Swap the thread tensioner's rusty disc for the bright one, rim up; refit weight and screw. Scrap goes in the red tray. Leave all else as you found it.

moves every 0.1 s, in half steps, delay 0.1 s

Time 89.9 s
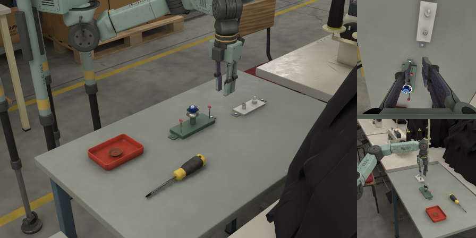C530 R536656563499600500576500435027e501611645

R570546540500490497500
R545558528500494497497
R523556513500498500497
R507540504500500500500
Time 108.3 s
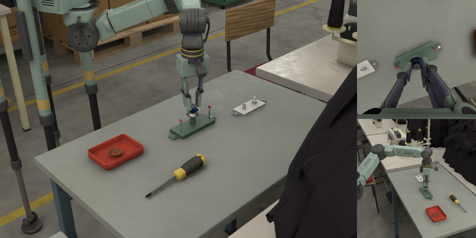C530 R510661547500600500409500460021e499607636

R499500501500384500500
R500502500500382500500e497492500
R500500500500384500500e501504501
R500500500500384500500
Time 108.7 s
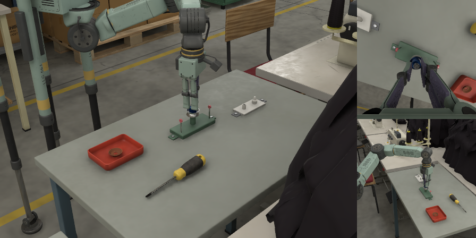C530 R509660547500600500468500405021e499606637

R500500500500382500500e500500500
R499498501500384500500e503506500
R499502501500382500500
R500502500500386500500e501504499
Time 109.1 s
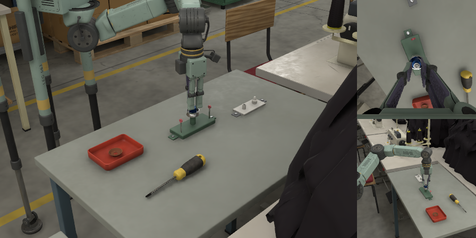C530 R509661547500600500548500412021e499607637

R499498499500402500500
R499500499499426501500e501502499
R500500500500458500500
hold
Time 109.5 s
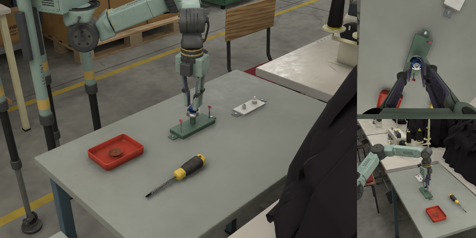C530 R509660547500600499590500457021e499606637

hold
hold
R500498500500500500488
hold
hold
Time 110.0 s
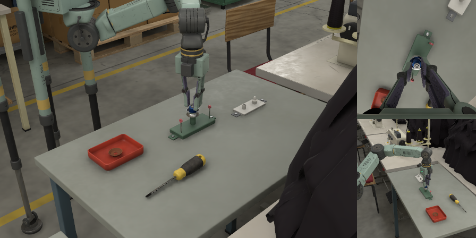C530 R509660547500600500592500461021e499606637

hold
hold
hold
hold
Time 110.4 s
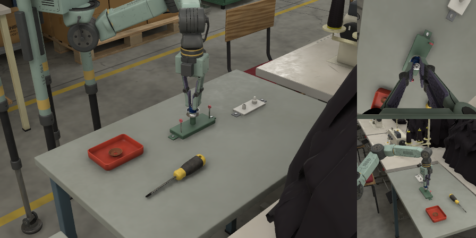C530 R509660547500600500592500460014e499606637

hold
R500500500500500500495
hold
R500500500500514500500
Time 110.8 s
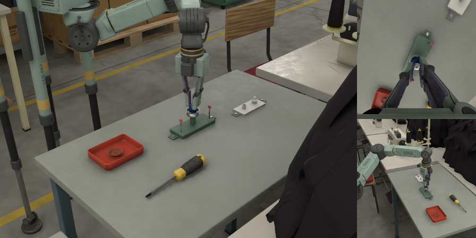C530 R509660547500600500592500460013e499606637

R501500499500540500500
R501502499500570500500
R501500499500594500500
R501500499500608500500
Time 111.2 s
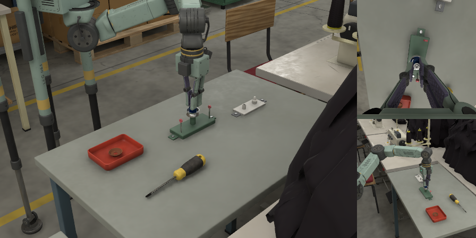C530 R509660547500600500573500432013e500608637

R501500499500616500500
R501500499500620500500
R501502499500618500500
R501500499499618501500e508530497
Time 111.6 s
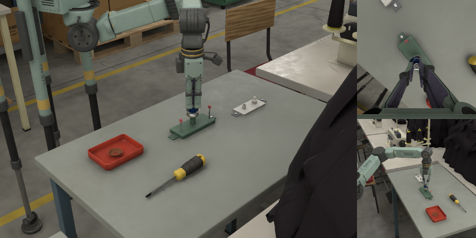C530 R509660547500600500500500400013e501612636

R501500499499618501500
R501500499500618500500
R501500499499618499500e500500500
R501500499497616500500e499494504
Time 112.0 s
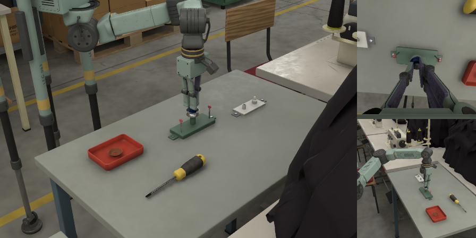C530 R510661547500600501426500433013e503617635

R500500500500618500500
R500500500500618500500
R499500499500618500500e499496501
R499500499500620500500
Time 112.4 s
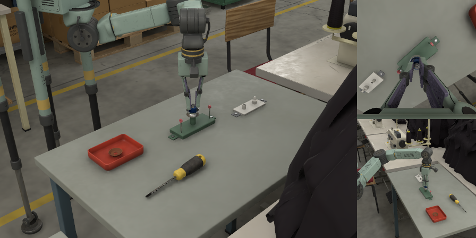C530 R510661547500600500400500509013e503618635

R500500500500618500500
R500500500500616500500e501506499
R500500500500618500500e497488503
R500500500500616500500
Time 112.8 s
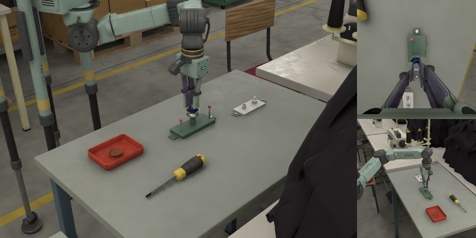C530 R509661547500600500440500580013e503618635

R500500500500618500500
R500500500500616500500e503512497
R500500500500620500500e497488503
R500500500500616500500
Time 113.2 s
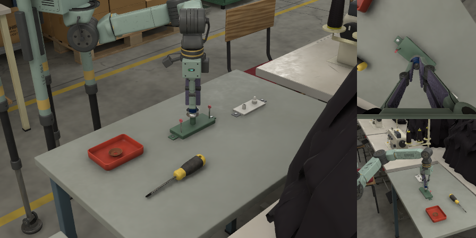C530 R509661547500600500520500598013e503618635

R500500500500616500500
R500500500500608500500
R500500500500588500500
R500500500500558500510
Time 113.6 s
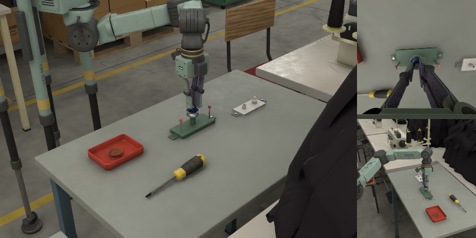C530 R509661547500600500583500556013e503619635

R500500500500528500508
R500500500
hold
R500500500500486500500
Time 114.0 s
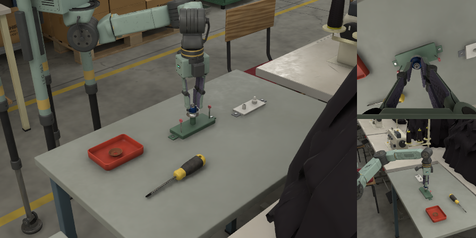C530 R509661547500600500592500539021e503620635

R500500500500462500500
R500500500500432500500
R500500500500406500500
R501500499500388500500
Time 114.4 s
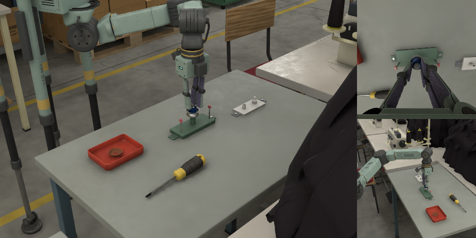C530 R509661547500600500573500568021e503619635

R501500499500384500500
R500500500500382500500
R501498501500384500500
R501498501500384500500e490470505
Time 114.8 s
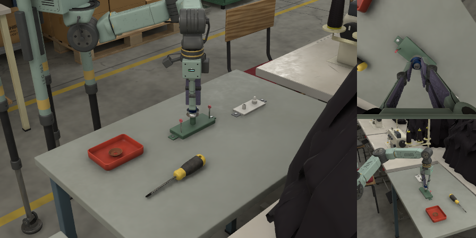C530 R509661547500600500500500600021e502615635

R500500500500382500500
R500500500500380500500
R500500500500384500500
R501500501500382500500
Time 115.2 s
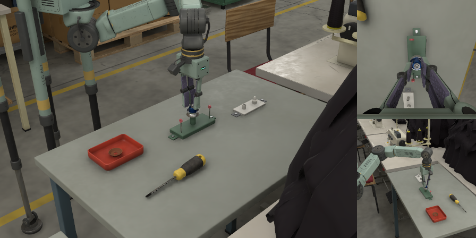C530 R510661547500600500426500567021e500609636

R500500500500384500500e500498503
R500500500500382500500
R500502500500384500500e501502501
R499500501500382500500e501504501
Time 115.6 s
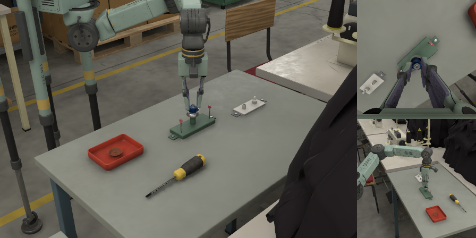C530 R510661547500600500400500491021e499607636

R499500501500382500500
R500500500500384500500e500502500
R500498500500382500500e501504499
R500500500500382500500
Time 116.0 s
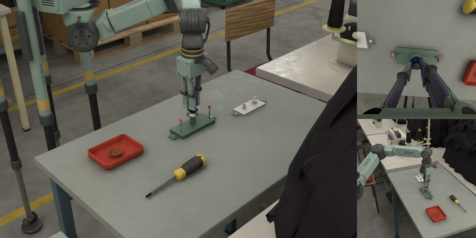C530 R509661547500600500441500419021e499606637

R500500500500384500500e501502499
R500500500500384500500
R500502500500384500500e501504499
R500498500500382500500e501504499
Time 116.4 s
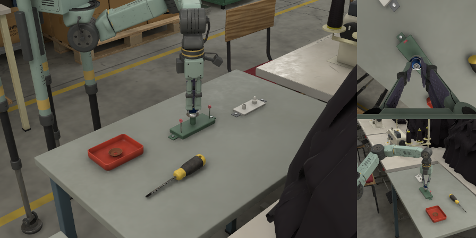C530 R510661547500600500519500402021e499607637

R499500499500382500500
R500500500500394500500
R500500500500416500500
R500500500500442500500
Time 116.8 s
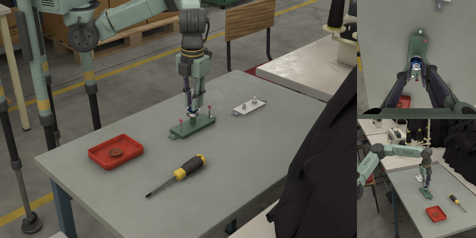C530 R509661547500600500583500444021e499605637

R500500500500474500500
hold
hold
hold
R500500500500500500488
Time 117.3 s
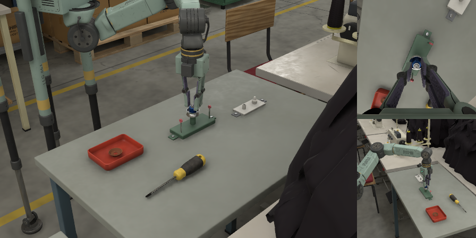C530 R509661547500600500592500460021e498603637

hold
hold
hold
hold
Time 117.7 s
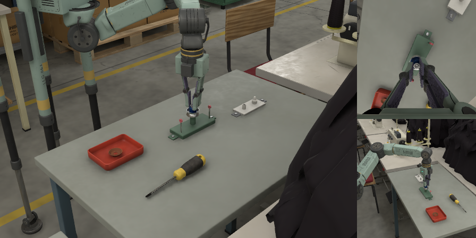C530 R509661547500600500592500460013e498603637

hold
R501500499500500500495
hold
R501500499500514500500
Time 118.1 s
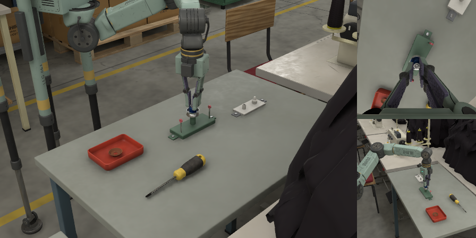C530 R509661547500600500592500460013e498603637

R500500500500538500500e507516501
R500500500500570500500
R500500500500596500500
R501500499500612500500
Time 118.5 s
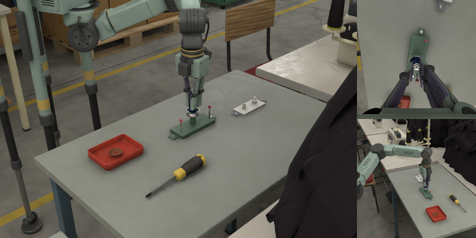C530 R509661547500600500573500431013e499605637

R501500499500616500500
R501500499500616500500
R501500499499618501500
R501500499499618501500
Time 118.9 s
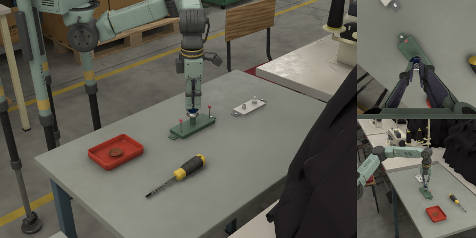C530 R509661547500600500499500400013e501610636

R501500499500616500500
R501500499500618500500
R501500499499616501500
R501500499499618501500
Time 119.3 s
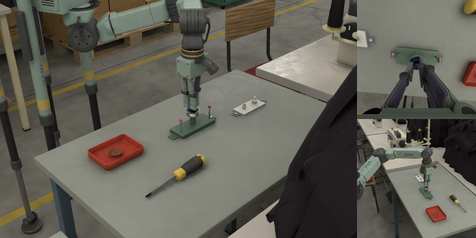C530 R510661547500600501425500433013e502615635

R499500499497616500500e500498500
R499500499499616499500
R499500499500618500500
R499500499500618500500
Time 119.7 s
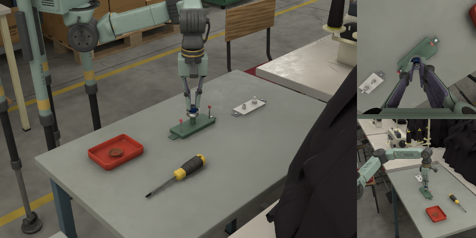C530 R510661547500600500401500510013e502616636

R499500499499616501500e499492501
R500500500499616501500
R500500500500616500500
R499500499500618500500
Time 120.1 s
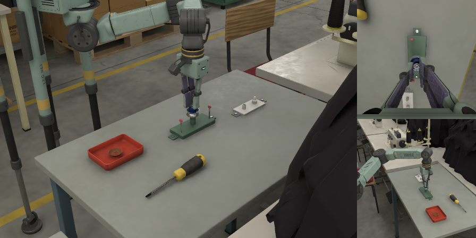C530 R510661547500600500440500580013e503617635

R499500499500618500500e497490500
R500500500500618500500
R500500500500618500500
R500500500500618500500e503512497
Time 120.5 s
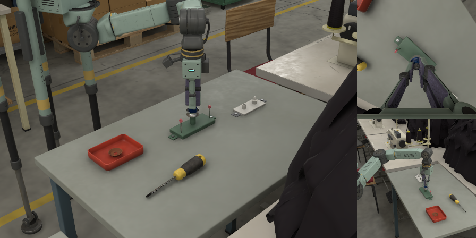C530 R509661547500600500520500598013e503617635

R500500500500616500500e497488503
R500500500500606500500
R500500500500588500500
R500500500500558500510
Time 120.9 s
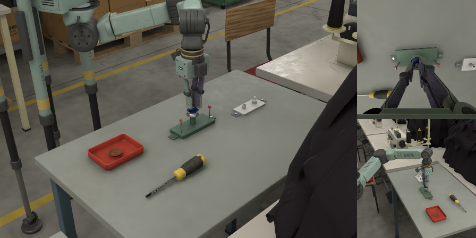C530 R509661547500600500583500556013e503617635

R500500500500528500508
hold
hold
R500500500500486500500
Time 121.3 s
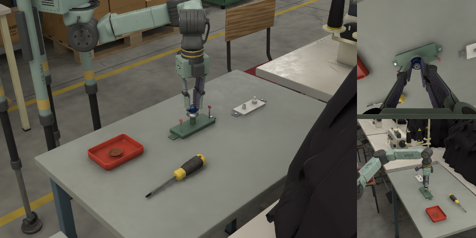C530 R509661547500600500592500539021e503618635

R500498500500464500500
R500498500500438500500
R500500500500412500500
R500500500500398500500
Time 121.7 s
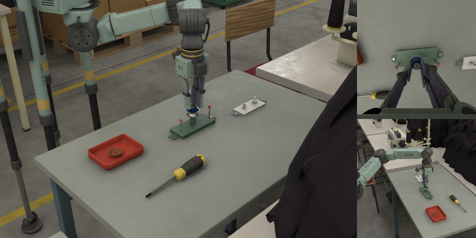C530 R509661547500600500575500566021e503617635

R501500499500392500500e492472506
R500500500500394500500
R501500501500392500500
R500500500500394500500
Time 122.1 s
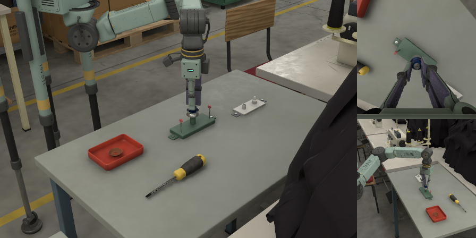C530 R509661547500600500509500600021e501612636

R501500499500394500500
R500500500500392500500
R501498501500390500500
R499498501500394500500e500500500
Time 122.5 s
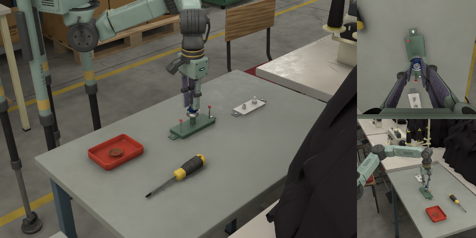C530 R510661547500600500437500578021e500607636

R500500500500392500500
R500502500500390500500e501504501
R501500501500392500500e503506500
R500500500500392500500
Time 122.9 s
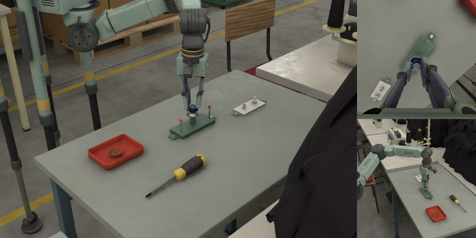C530 R510661547500600500401500512021e499606636

R500500500500394500500e499496499
R500498500500404500500e503506500
R500500500500420500500
R500502500500446500500
